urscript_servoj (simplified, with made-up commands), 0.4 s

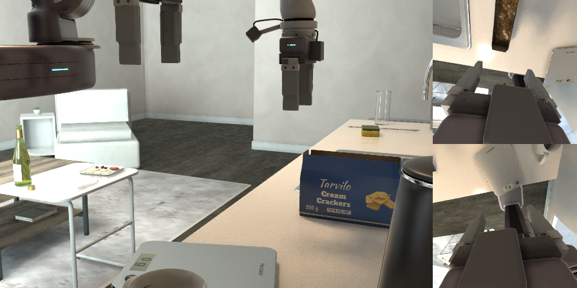R joints -38 15 15 105 0 44 38, 349 39 321, 0 0 -100, 0 -100 0, 94. L joints 25 38 13 90 1 38 -26, 467 377 230, 3 0 -100, 1 -100 0, 94. Torso joints 928. Camera 718 -545 327, -41 89 -19, 91 42 0
right: servoj([-0.6693, 0.2673, 0.2591, 1.8408, -0.0017, 0.7737, 0.6704])
right: rq_move(0)
left: servoj([0.4383, 0.6622, 0.2191, 1.5694, 0.0238, 0.6674, -0.4473])
left: rq_move(0)
set_torso([0.928])

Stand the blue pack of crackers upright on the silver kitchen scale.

right: servoj([-0.6695, 0.2672, 0.2588, 1.8410, -0.0009, 0.7751, 0.6701])
left: servoj([0.4058, 1.0170, 0.1168, 1.1586, 0.0405, 0.7871, -0.4143])
